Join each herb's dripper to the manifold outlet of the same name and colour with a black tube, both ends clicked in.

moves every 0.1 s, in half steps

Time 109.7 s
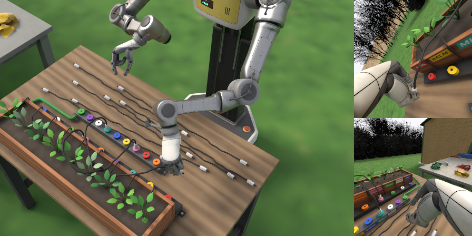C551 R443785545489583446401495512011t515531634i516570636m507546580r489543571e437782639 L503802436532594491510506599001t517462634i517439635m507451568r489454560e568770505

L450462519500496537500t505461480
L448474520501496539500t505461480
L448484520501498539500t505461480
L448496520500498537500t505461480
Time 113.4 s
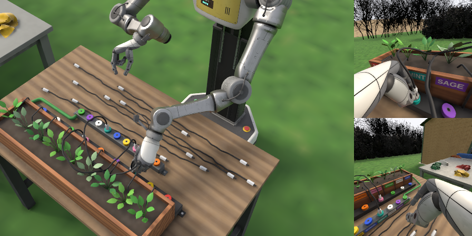C551 R443785546489583446401495512011t515531634i516570636m507546580r489543571e437782639 L461820446450586489495510599001t517462634i518439635m507451568r489454560e564781518

Lt505461480
L504508499499500498500t505462480i508538478
L504514499494500499500t504463482i507537480
L503520500489500498500t504464483i507536481
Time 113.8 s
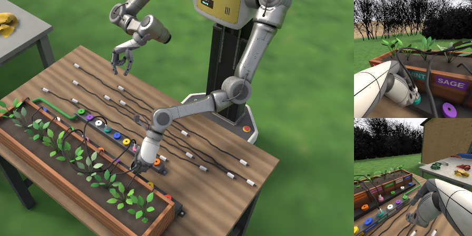C551 R443785546489583446401495512011t515531634i516570636m507546580r489543571e437782639 L461820446450586487495512599000t517461633i517438635m507451568r489454560e564782518

L503524500489500498500t504465484i507535481
L506528498490500497500t504466484i507535481
L508532497492498499500t504467484
L506536495493498498500t504467485i507535482
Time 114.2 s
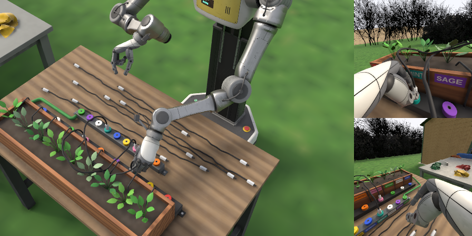C551 R443785546489583446401495512011t515531634i516570636m507546580r489543571e437782639 L461821446450584480495520598000t517461633i517438636m507451568r489454560e564783520

L508538494t504468485
L505524494499500498500t504468485i507534482
L507516492506498498500t504468486
L505506494512498499500t503469486
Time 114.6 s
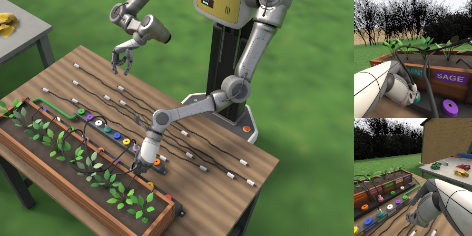C551 R443785546489583446401495512011t515531634i516570636m507546580r489543571e437782639 L461823446451585482495518598000t517460633i517437636m507451568r489454560e564783520

L504506495510500500500t503469486
L505506496t504468485
Lt504468485
Lt504468485i507534483
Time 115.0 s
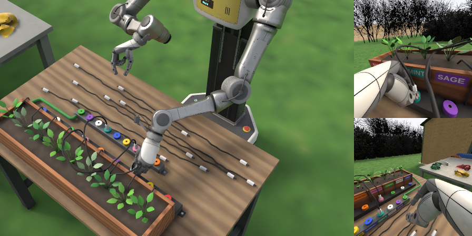C551 R443785545489583446401495512011t515531634i516570636m507546580r489543571e437782639 L461823446450585485495515599000t517461633i517438636m507451568r489454560e564783520

Lt504468485
Lt504468485
Lt504468485
L503506498t502481493i504520492
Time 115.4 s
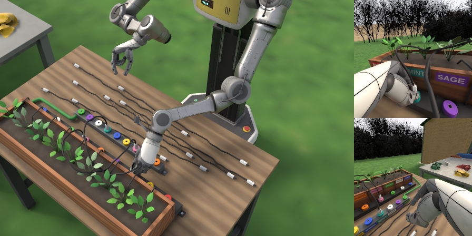C551 R443785545489583446401495512011t515531634i516570636m507546580r489543571e437782639 L461823446450585485495515599000t517461633i517438636m507451568r489454560e564783520

L503500500t500498500i500502500
L503498500t500501500i499500500
L503498500498500501500i499500500
L503492500502500503500t500500499i500500499
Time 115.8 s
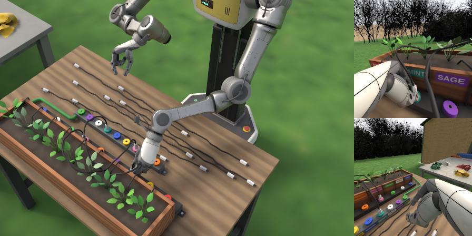C551 R443786545489583446401495512011t515531634i516570636m507546580r489543571e437782639 L461822446450585485495515599004t516464634i517436636m507451568r489454560e564783520

L502476499511500505500t500500499i500499499
L500464497518500504500t500503499i499496499
L500462497521500505500t499504500i498494499m500501505r500502505
L500470497517500503500t499504501i498494500m500501504r500503507
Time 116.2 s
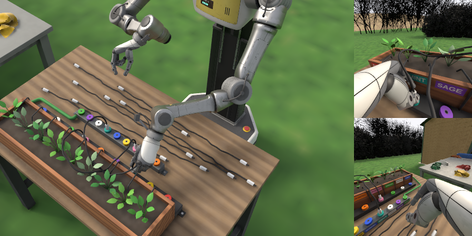C551 R443785545489583446401495512011t515531634i516570636m507546580r489543571e437782639 L461816446447585495495503600009t516467633i516431635m507452570r489455563e564781518

L500482500t500501501i499496500m500501508r500502508
Lm500500505r500501506
Lm500499504
Li500501500m500500502r500500502
L506498501t500498500i500502500m500501504
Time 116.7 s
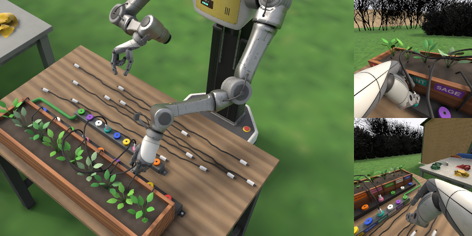C551 R443785545489583446401495512011t515531634i516570636m507546580r489543571e437782639 L461815446447585497495501600011t516467634i516428635m507452577r489457571e564780517

L511498502t501496500i501505500
L513498501
L510498500t500497500i500505500
Lt500497500i500505500e502494493
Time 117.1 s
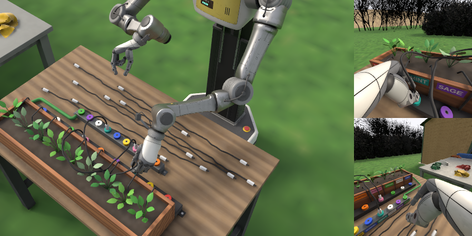C551 R443785545489583446401495512011t515531634i516570636m507546580r489543571e437782639 L462815446447585497495501600004t516464634i517433635m507454580r489457571e565781517

L503500500i500505500
Lt501497500i501505500
Lt501497500i501505500
L501502502i501505500
